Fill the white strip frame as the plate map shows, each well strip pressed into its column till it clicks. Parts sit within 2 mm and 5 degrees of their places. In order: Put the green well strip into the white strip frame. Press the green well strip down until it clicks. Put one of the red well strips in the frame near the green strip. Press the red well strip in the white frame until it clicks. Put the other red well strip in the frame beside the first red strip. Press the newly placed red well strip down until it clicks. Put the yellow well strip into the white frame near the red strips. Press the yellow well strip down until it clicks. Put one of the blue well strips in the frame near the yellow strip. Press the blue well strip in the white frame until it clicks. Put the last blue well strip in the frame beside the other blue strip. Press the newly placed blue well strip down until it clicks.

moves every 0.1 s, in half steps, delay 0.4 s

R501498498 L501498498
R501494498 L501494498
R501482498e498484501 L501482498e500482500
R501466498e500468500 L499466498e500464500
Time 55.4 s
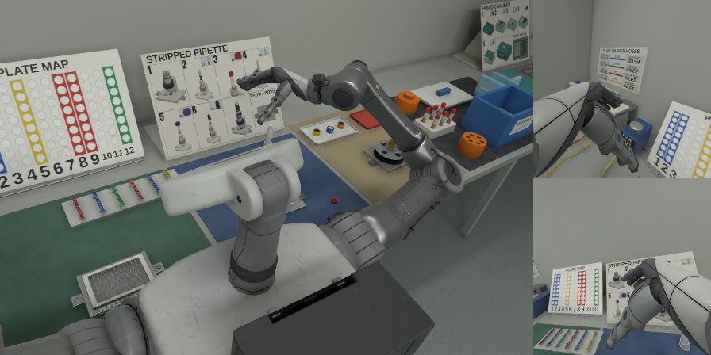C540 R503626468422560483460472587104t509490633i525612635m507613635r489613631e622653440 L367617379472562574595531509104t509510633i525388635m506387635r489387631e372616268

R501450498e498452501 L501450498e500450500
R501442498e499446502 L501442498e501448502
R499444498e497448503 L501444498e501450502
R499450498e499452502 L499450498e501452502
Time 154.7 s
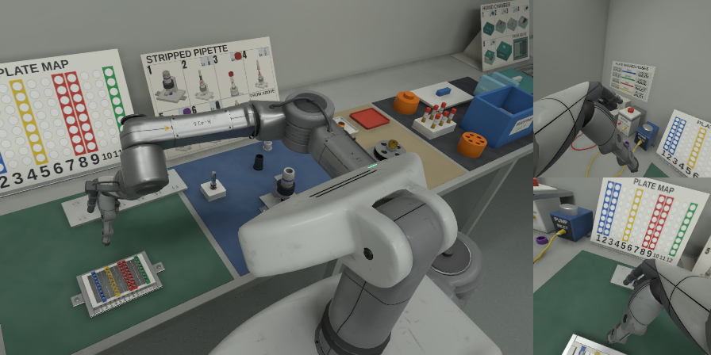C540 R423671402471593476449506586065t510496634i516606635m507547580r489543571e532610424 L392592342472562574595531509104t509510633i525388635m506387635r489387631e396591231

R483520551502500506500
R492526523
R499526504
R502518499
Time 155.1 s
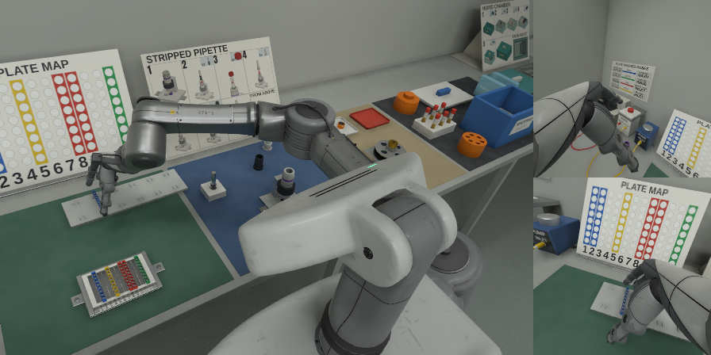C540 R416672423465591476449503586065t510496634i516606635m507547580r489543571e533615425 L392592342472562574595531509104t509510633i525388635m506387635r489387631e396591231

R502510499
hold
hold
R503500497
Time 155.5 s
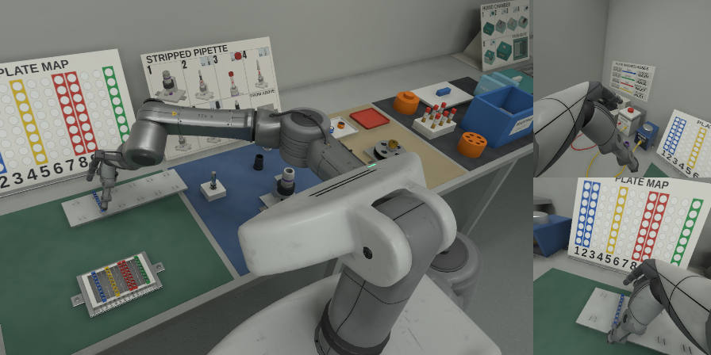C540 R413677431463590477448501586065t510496634i516606635m507547580r489543571e532620424 L392592342472562574595531509104t509510633i525388635m506387635r489387631e396591230

hold
hold
hold
R504508499
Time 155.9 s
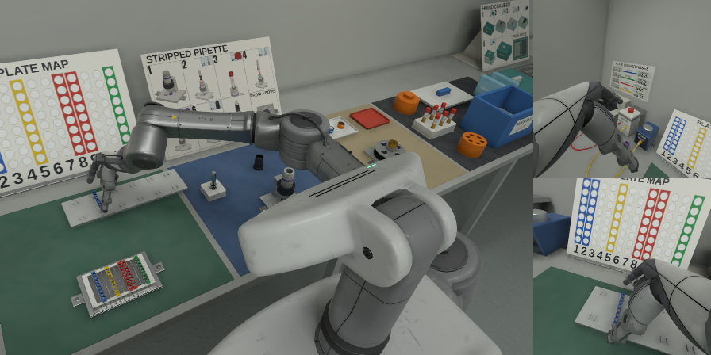C540 R413678431463590477449501586065t510496634i516606635m507547580r489543571e532621424 L392592342472562574595531509104t509510633i525388635m506387635r489387631e396591231

R503520497
R503524497
R503518497
R503510497
R501506498
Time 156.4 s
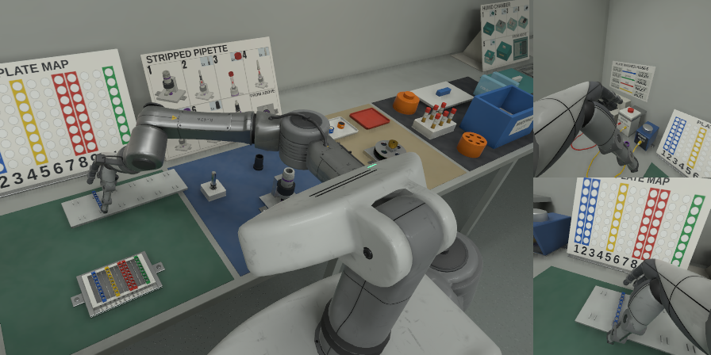C540 R413679430463590477449501586065t510496634i516606635m507547580r489543571e532621424 L392592342472562574595531509104t509510633i525388635m506387635r489387631e396591231

hold
hold
hold
Rt501503500i500496500
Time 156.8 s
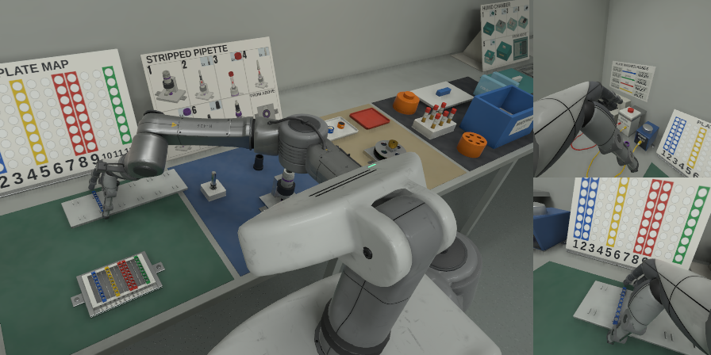C540 R413683430463590477449501586065t510496634i516606635m507547580r489543571e532623424 L392592342472562574595531509104t509510633i525388635m506387635r489387631e396591231

Rt501506500i500492500
Rt502509500i500490500
Rt502510500i500495500
Rt501505500i500495500
Rt500502500r500500499
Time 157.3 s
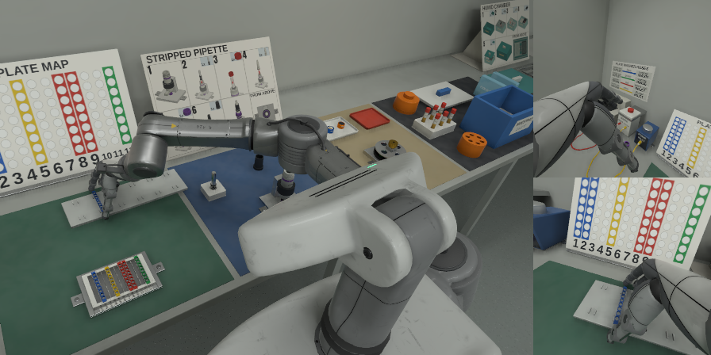C540 R413684430463590477449501586062t510498634i517604635m507547580r489543571e532624424 L392592342472562574595531509104t509510633i525388635m506387635r489387631e396591231

Rt500502501i500493501m500500497r500500497
Rt500503501
R504494499t500506500i500494500m500500496r500500497
R504486499t500507500m500500497r500501497
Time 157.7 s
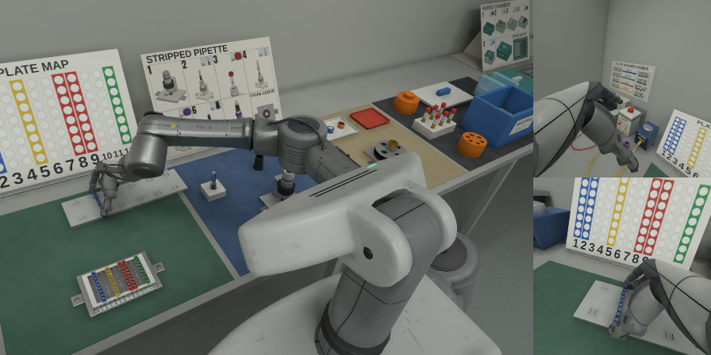C540 R413684430463590477449501586052t511504634i517598635m507547580r489543571e532624424 L392592342472562574595531509104t509510633i525388635m506387635r489387631e396591231

R503472497
R504458493
R509450474
R516454448499502498500
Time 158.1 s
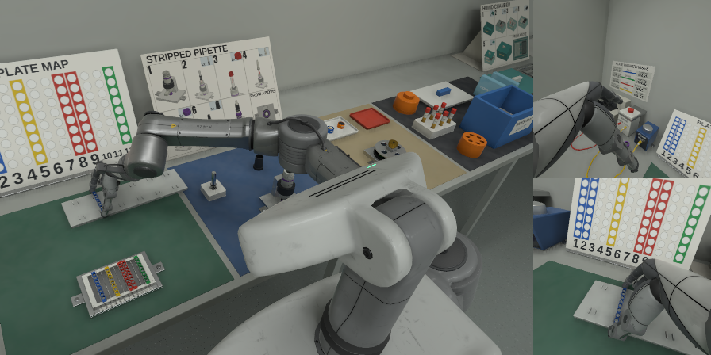C540 R413683430463590477449501586053t511503634i516596635m507547576r489543568e532624424 L392592342472562574595531509104t509510633i525388635m506387635r489387631e396591231

R523464419
R529476398
R533486389e498484499
R534494384500500500500e488494495
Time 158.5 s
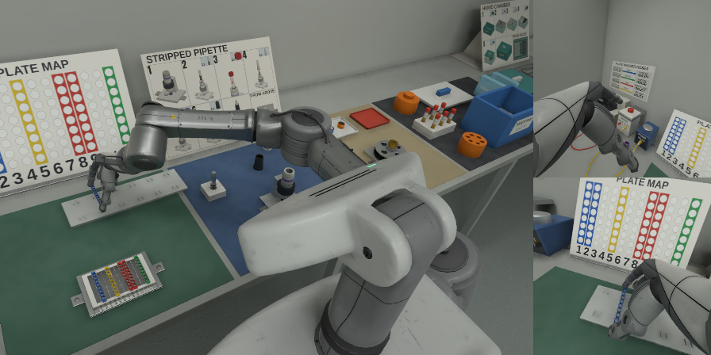C540 R414675427463590477449501586053t511503634i516596635m507547575r489544566e533619424 L392593342472562574595531509104t509510633i525388635m506387635r489387631e396591230

R533498382500502500500
R533500382
R532502387
R529506390499500498500
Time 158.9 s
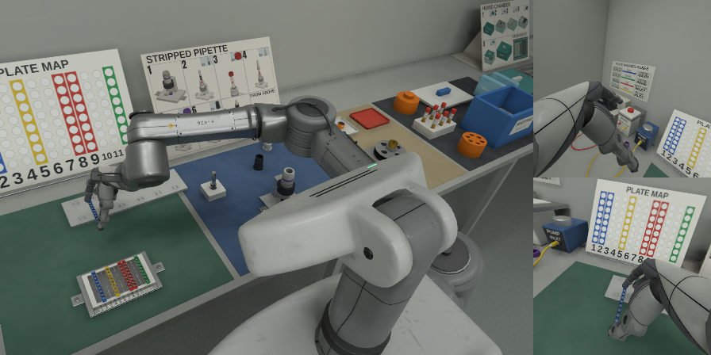C540 R420671406463590477450501586053t511503634i516596635m507547575r489544566e534613425 L392592342472562574595531509104t509510633i525388635m506387635r489387631e396591230

R529510403t499506500m500500499r500500499
R523516419
R518522445t499506500
R509528473t499506501
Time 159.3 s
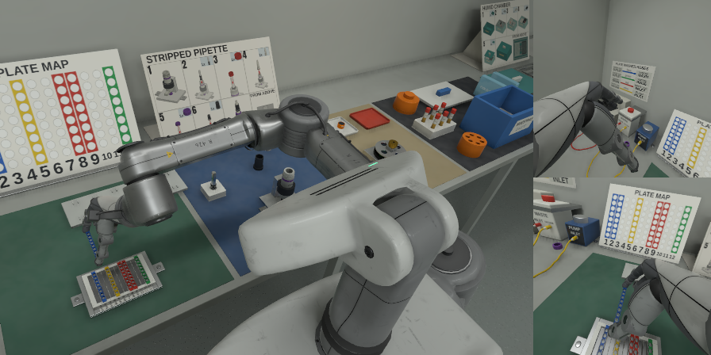C540 R426671384462590478451500587053t511503634i516596635m507547575r489544566e529612423 L392593342472562574595531509104t509510633i525388635m506387635r489387631e396590230

R504526491t499506501
R502520499t499506500
R504512499t499506500
Rt499506500
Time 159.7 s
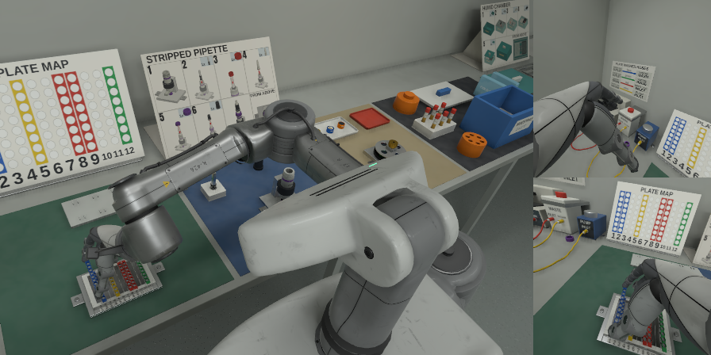C540 R430675369463590478451501587053t511503634i516596635m507547574r489544565e522613418 L392592342472562574595531509104t509510633i525388635m506387635r489387631e396590231

Rt499506500
R502498499t499506500
Rt499506500
Rt499506500
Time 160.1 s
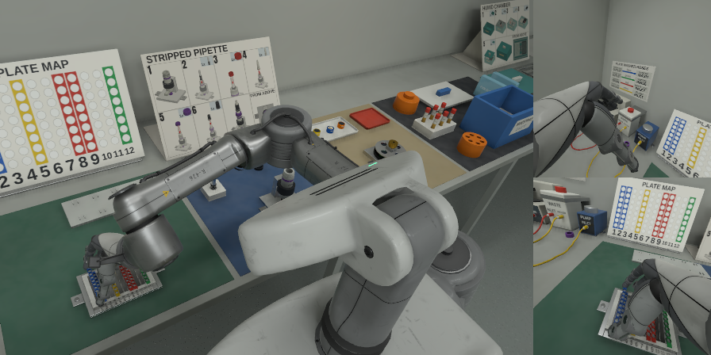C540 R430679369463590478451501587053t511503634i516596635m507547574r489544565e521616418 L392593342472562574595531509104t509510633i525388635m506387635r489387631e396590231

Rt499506500
R502500499501500498500t499506500
R499506498503500495500t499506501
R498508499t499506501
R499508498t499506501
R502506501t499506500
R504506501t499506500
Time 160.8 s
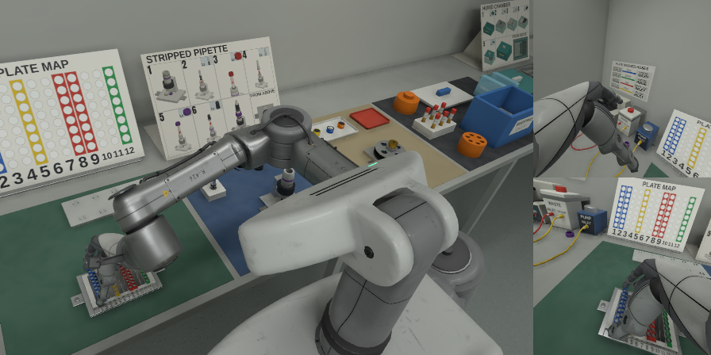C540 R430680369463590478451501587053t511503634i516596635m507547574r489544565e521616418 L392592342472562574595531509104t509510633i525388635m506387635r489387631e396590231

R502504499t499506500
R501504498t499506500
R502502499t499506500
Rt499506500
